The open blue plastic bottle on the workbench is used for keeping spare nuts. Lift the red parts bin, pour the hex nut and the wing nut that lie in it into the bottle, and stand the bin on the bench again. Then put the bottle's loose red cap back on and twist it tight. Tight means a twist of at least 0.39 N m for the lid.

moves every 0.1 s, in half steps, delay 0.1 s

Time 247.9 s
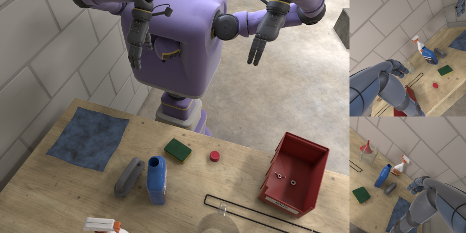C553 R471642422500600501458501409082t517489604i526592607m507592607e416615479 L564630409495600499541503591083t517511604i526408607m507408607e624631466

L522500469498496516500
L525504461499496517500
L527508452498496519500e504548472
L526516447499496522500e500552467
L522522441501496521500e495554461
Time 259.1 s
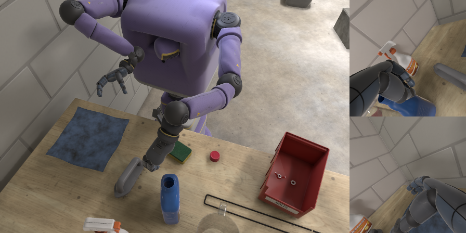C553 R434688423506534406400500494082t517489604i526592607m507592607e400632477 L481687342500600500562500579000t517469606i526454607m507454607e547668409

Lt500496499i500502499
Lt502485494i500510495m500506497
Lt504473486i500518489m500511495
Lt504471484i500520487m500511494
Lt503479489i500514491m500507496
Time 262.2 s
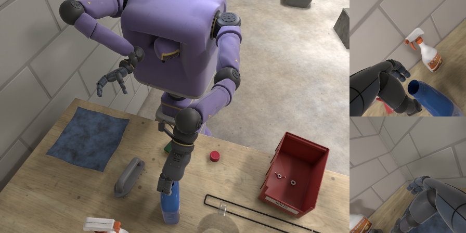C553 R434688423506534406400500494082t517489604i526592607m507592607e400632477 L493682325498600494537507593058t517496606i526423606m507423606e544660409

L501524506t500496500i500504500m500504500
L501512506t500488499i500508499m500505500
Lt500502500i500500501m500500501
Li500499500m500499500
Lt500497500i500505500m500505500
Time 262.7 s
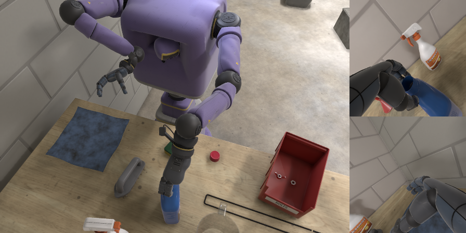C553 R434688423506534406400500494082t517489604i526592607m507592607e400632477 L493687325498600494537507593042t517488605i526430606m507430606e545664409

Lt500496500i500505500m500505500
hold
Lt500496500i500505500m500505500
Lt500496500i500505500m500505500
Li500505500m500505500
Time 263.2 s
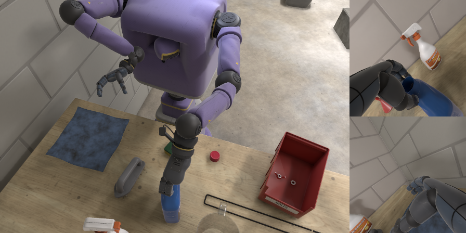C553 R434688423506534406400500494082t517489604i526592607m507592607e400632477 L493687325498600494537507593034t517485606i526435607m507435607e545664409

Lt500501500i500499500m500505500
Lm500506500
hold
hold
Lm500506500
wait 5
Lt501485498i500510497m500506498
Lt502471492i500519492m500511496
Lt504461486i500526488m500515495
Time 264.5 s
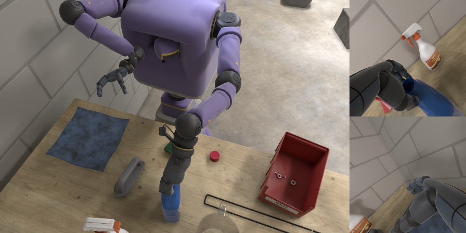C553 R434688423506534406400500494082t517489604i526592607m507592607e400632477 L493687325498600494537507593032t517486606i526439607m507439607e545664409

Lt505463486
Lt508463486i500526488m500515495
hold
Lt511463486
L499494504
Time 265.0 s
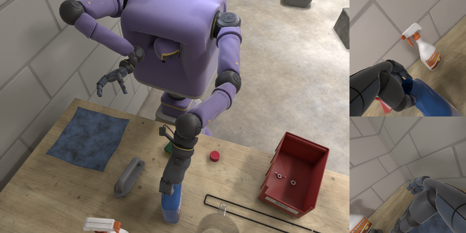C553 R434688423506534406400500494082t517489604i526592607m507592607e400632477 L493687325498600494537507593027t511483605i526441606m507441606e545664409

L498478506t512463485
L497456508
L494430511499502502500t513463485
L492410514
L491396515
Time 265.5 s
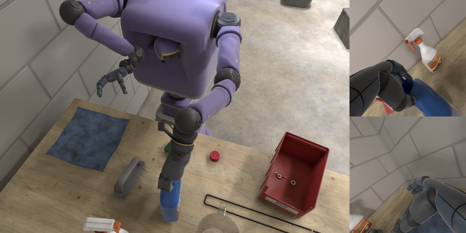C553 R434688423506534406400500494082t517489604i526592607m507592607e400632477 L493679326497600494537507593027t511483605i526441606m507441606e544660409

L490392520
L487396533t512462485
L485404546e489448514
L485430559e516478502
L487456569500498500500
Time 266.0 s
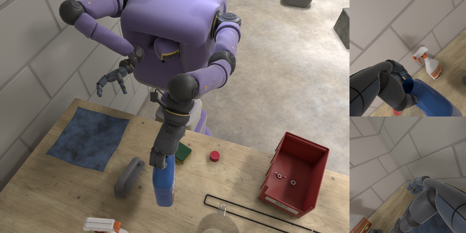C553 R434688423506534406400500494082t517489604i526592607m507592607e400632477 L489652332497600493538507592027t514484605i526441606m507441606e538643412

L489474577
L483484591
L479492605
L479498613
L479498610500498500500
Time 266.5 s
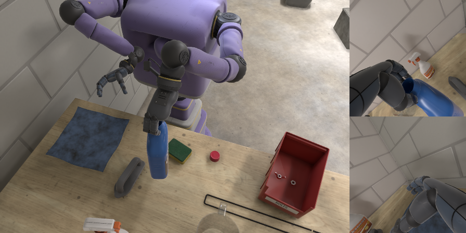C553 R434688423506534406400500494082t517489604i526592607m507592607e400632477 L485645354497600493537508593028t515484606i526441606m507441606e547648409

L474500606e501506498
L463506600502498501500e500484503
L446518590e494470505
L429530572503498500500e474470508
L415540545e445486508
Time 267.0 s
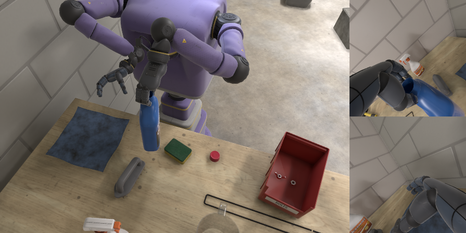C553 R434688423506534406400500494082t517489604i526592607m507592607e400632477 L476648381497600493535508593028t516484606i526441606m507441606e549647409

L408546525500498500500e427508509
L405548512t510462484i500525489
L407548506500498500500
L412548506500498500500
L421540507499498502500
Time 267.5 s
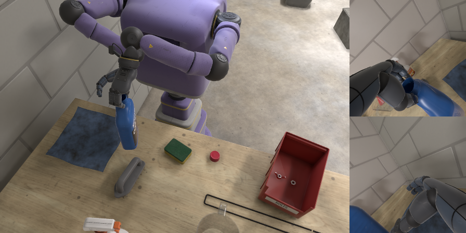C553 R434688423506534406400500494082t517489604i526592607m507592607e400631477 L451661387498600494533507594028t517484606i526440607m507440607e530648413

L437532507
L458522505
L482508504
hold
hold
